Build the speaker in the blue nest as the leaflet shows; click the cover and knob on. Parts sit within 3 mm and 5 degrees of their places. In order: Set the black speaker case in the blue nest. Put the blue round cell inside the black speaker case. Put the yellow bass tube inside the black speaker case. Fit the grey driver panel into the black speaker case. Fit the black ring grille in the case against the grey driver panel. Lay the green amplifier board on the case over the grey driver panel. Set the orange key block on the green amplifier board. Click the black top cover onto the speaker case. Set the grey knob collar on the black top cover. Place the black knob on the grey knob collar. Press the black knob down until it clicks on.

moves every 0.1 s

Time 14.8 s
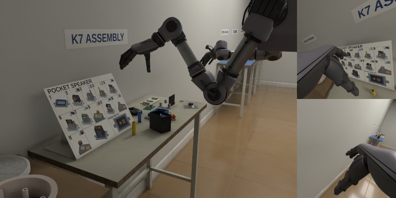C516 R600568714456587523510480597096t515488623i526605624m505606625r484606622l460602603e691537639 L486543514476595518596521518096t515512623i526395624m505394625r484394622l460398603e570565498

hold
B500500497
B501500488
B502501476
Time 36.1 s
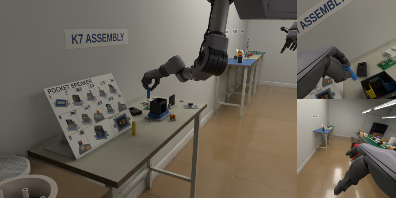C516 R738537690485587547576480562096t515488623i526605624m505606625r484606622l460602603e749506573 L503580584476593527585534459012t515468624i522440625m505441625r488458556l472460551e562534484

L532494540
L527505534
L519514524
L511517514
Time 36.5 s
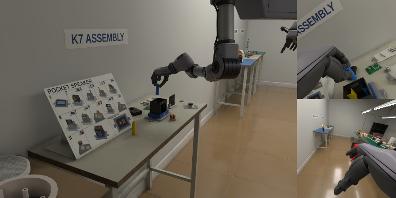C516 R738537690485587547576480562096t515488623i526605624m505606625r484606622l460602603e749507573 L514580599476593527585534460012t515468624i522440625m505441625r488458556l472460551e578541500

L504511505
L501504501
hold
hold
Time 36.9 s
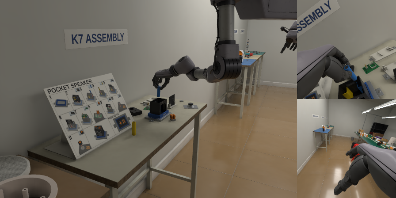C516 R738537690485587547576480562096t515488623i526605624m505606625r484606622l460602603e749506573 L516584600476593527585534459012t515468624i522440625m505441625r488458556l472460551e579541502

L499500499500500497500
L499501500500500495500
L499503500499500495500
L500505500
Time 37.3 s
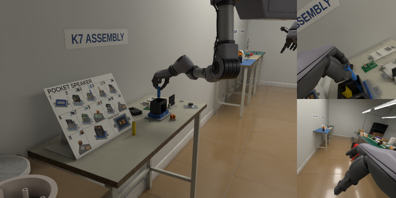C516 R738537690484587547576480562096t515488623i526605624m505606625r484606622l460602603e749506573 L516584600481594527587529459012t515468624i522440625m505441625r488458556l472460551e578541502

L500507500500500498500
L500510501
L499511502
L499510503
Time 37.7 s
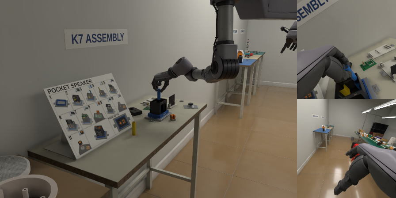C516 R738537690484587547576480562096t515488623i526605624m505606625r484606622l460602603e749506573 L515588600483595527587528459012t515468624i522440625m505441625r488458556l472460551e577541503

L499509502
L499508502
L500508502
L500509501
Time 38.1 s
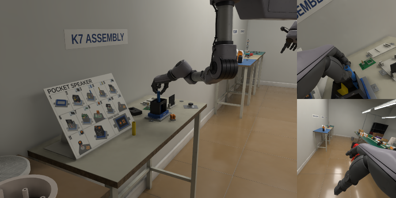C516 R738537690484587547576480562096t515488623i526605624m505606625r484606622l460602603e749506573 L515592601483595527587528459012t515468624i522440625m505441625r488458556l472460551e577541504

L500510500
L500510499
L500508499
L500507499
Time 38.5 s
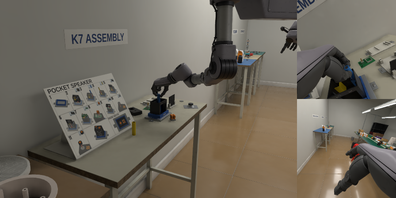C516 R738537690484587547576480562096t515488623i526605624m505606625r484606622l460602603e749506573 L515596601483595527587528459012t515468624i522440625m505441625r488458556l472460551e576542504

L500506499
L500506499
hold
L500501500
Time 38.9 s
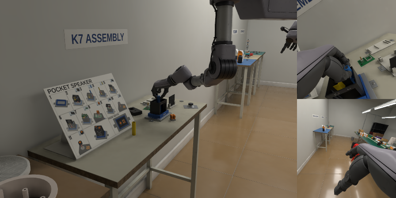C516 R738537690484587547576480562096t515488623i526605624m505606625r484606622l460602603e749506573 L515598601483595527587528459012t515468624i522440625m505441625r488458556l472460551e576542505

hold
hold
Lt501493498m500504499r500499500
Lt500498500i500501500m500501500
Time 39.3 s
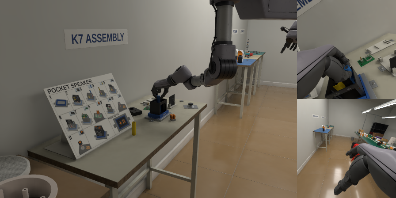C516 R738537690484587547576480562096t515488623i526605624m505606625r484606622l460602603e749506573 L515598601483595527587528459012t515468624i522441625m505441625r488457556l472460551e576542505

Lt500501500i500499500m500499500r500501500
Lr500501500
Li500499500m500499500
Lt500501500i500499500m500499500
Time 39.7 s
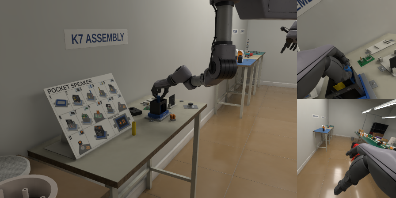C516 R738537690484587547576480562096t515488623i526605624m505606625r484606622l460602603e749506573 L515598601483595527587528459015t515470624i522439625m505440625r488458556l472460551e576542505

Lt500503500i500497500m500497500
Lt500507500i501492500m500492500r500501503l500501502
Li501491500m500491500r500501505l500501504
Lr500501507l501502505
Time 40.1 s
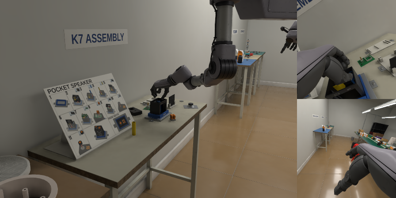C516 R738537690484587547576480562096t515488623i526605624m505606625r484606622l460602603e749506573 L515598601483595527587528459030t514476624i522431625m505432625r489459560l473461554e576542505

Lr500501506l500501505
Lr500500504l500501504
L500499500r500500503l500500503
L500493499
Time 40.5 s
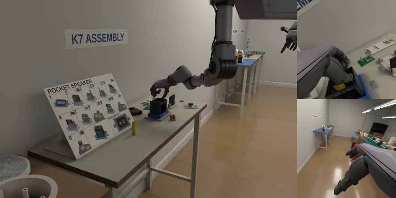C516 R738537690484587547576480562096t515488623i526605624m505606625r484606622l460602603e749506573 L515598601483595527587528459032t514477624i523429625m505430625r489460565l473463559e576542505

L499487497500499500500
L495485488500498501500
L490486477500497501500
L485489463499496501500
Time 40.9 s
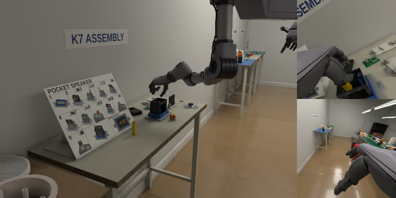C516 R738537690484587547576480562096t515488623i526605624m505606625r484606622l460602603e749506573 L512592594481595526588528462032t514477624i523429625m505430625r489460566l473462559e575540499

L481492454499496501500
L478496447500495501500
L476498444500495502500
L476500443500495502500
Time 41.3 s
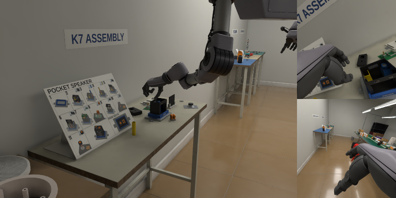C516 R738537690484587547576480562096t515488623i526605624m505606625r484606622l460602603e749506573 L503590571477594525590530468032t514477624i523429625m505430625r489460566l473462559e564532480

L476502442500495502500
L476505443500494502500
L476507443500494502500
L477510445500495501500
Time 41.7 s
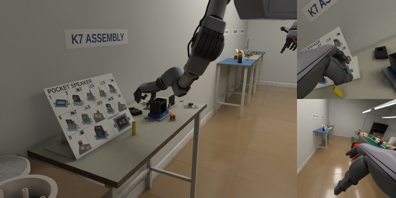C516 R738537690484587547576480562096t515488623i526605624m505606625r484606622l460602603e749506573 L493592547473594523591532475032t514477624i523429625m505430625r489460566l473462559e549516464

L478512447500495501500
L480515451500495501500
L484516460500496501500
L488518472500496501500
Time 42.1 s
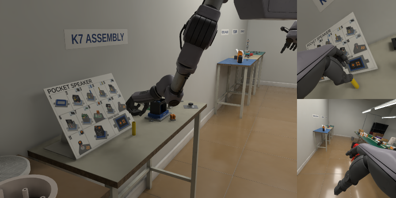C516 R738537690484587547576480562096t515488623i526605624m505606625r484606622l460602603e749506573 L485598528471593521592533481032t514477624i523429625m505430625r489460566l473462559e542506458

L492516483
L497511492
hold
hold
hold
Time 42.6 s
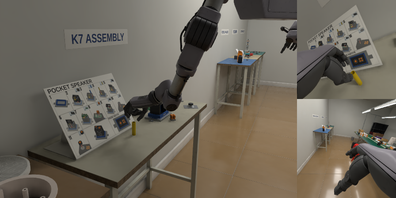C516 R738537690484587547576480562096t515488623i526605624m505606625r484606622l460602603e749506573 L483602525470593521592534482032t514477624i523429625m505430625r489460566l473462559e542508459

L500505501499499500500
L499511501
L500515502
L500515502
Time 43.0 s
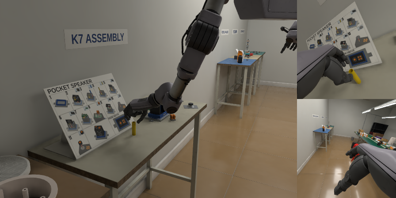C516 R738537690485587547576480562096t515488623i526605624m505606625r484606622l460602603e749506573 L483606525470593520593534483032t514477624i523429625m505430625r489460566l473462559e544511461

L501514502
L501511502
L500506501
L500502500
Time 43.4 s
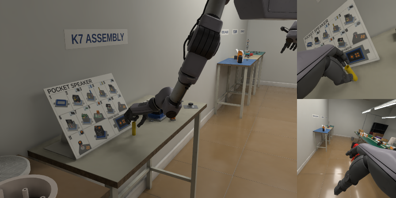C516 R738537690485587547576480562096t515488623i526605624m505606625r484606622l460602603e749506573 L484610526470593520593534483032t514477624i523429625m505430625r489460566l473462559e546515464

hold
hold
Lt501497500i500504500m500503500
Lt501496500i500505500m500505500
Lt500496500i500505500m500505500
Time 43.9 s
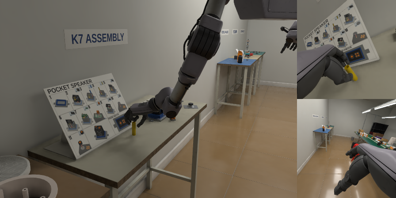C516 R738537690484587547576480562096t515488623i526605624m505606625r484606622l460602603e749506573 L484610526470593520593534483027t515475624i522432625m505433625r489460566l473462559e546515464

Lt500497500i499505500m500505500
Lt500497500i500505500m500505500
Lt500497500i499505500m500505500
Lt500497500i499506500m500505500
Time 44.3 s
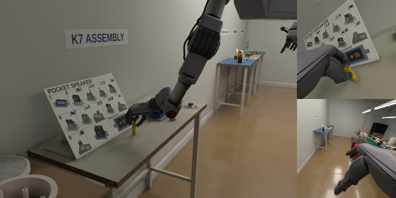C516 R738537690484587547576480562096t515488623i526605624m505606625r484606622l460602603e749506573 L484610526470593520593534483017t515471624i522438626m505439625r489460566l473462559e546515464

Lt500496500i499506500m500505500
Lt500501500i500501499m500505500
Lt500499500i500502499m500501500
Lt501494499i500504499m500501499r500500499
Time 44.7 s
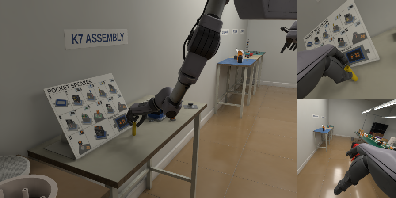C516 R738537690484587547576480562096t515488623i526605624m505606625r484606622l460602603e749506573 L484610526470593520593534483015t515472624i522441625m505443626r489460566l473462559e546515464

Lt501489498i499506499m500502498r500500497l500500498
L500496500m500503498
L500487501i499507498m500504498r500500497l500500497
L502477505500501500500r500500497
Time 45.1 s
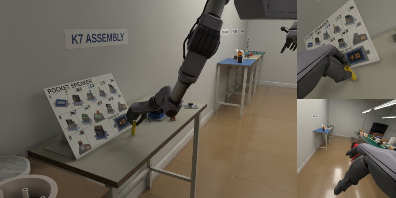C516 R738537690484587547576480562096t515488623i526605624m505606625r484606622l460602603e749506573 L484608526470593520593534483012t515469624i521442626m505443625r489460563l473462557e545513463

L505470512501502500500l500500498
L509465522501503501500t501490497r500500497l500500498
L513464533500505501500m500504499l500500498
L517466543500506500500t502488497i499507498r500499497l500499498
